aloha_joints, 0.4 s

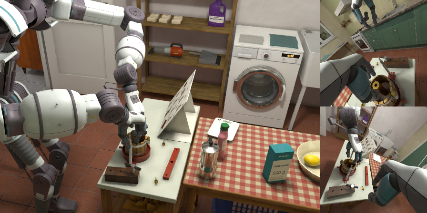R joints 77 77 -69 112 96 -49 -27, 602 -338 285, 0 0 -100, 57 82 0, 12, tips 21 35 153, 23 81 155, 8 54 93. L joints 91 34 -104 116 35 -48 52, 558 -80 157, 2 -3 -100, -64 77 -4, 47, tips 21 -25 153, 30 -92 155, 6 -92 154. Torso joints 513. Base. Camera 816 -1286 1061, -10 84 -54, 99 13 2
[1.591, 0.597, -1.811, 2.033, 0.618, -0.829, 0.912, 0.40, 0.021, -0.025, 0.153, 0.030, -0.092, 0.155, 0.006, -0.092, 0.154, 1.342, 1.336, -1.205, 1.963, 1.668, -0.861, -0.463, 0.10, 0.021, 0.035, 0.153, 0.023, 0.081, 0.155, 0.008, 0.054, 0.093, 0.513, 0.000, 0.000, 0.000]

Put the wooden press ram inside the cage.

[1.544, 0.589, -1.813, 1.997, 0.574, -0.808, 0.909, 0.20, 0.021, -0.038, 0.153, 0.030, -0.079, 0.155, 0.006, -0.080, 0.154, 1.343, 1.336, -1.204, 1.964, 1.669, -0.862, -0.463, 0.10, 0.021, 0.035, 0.153, 0.023, 0.081, 0.155, 0.008, 0.054, 0.093, 0.513, 0.000, 0.000, 0.000]
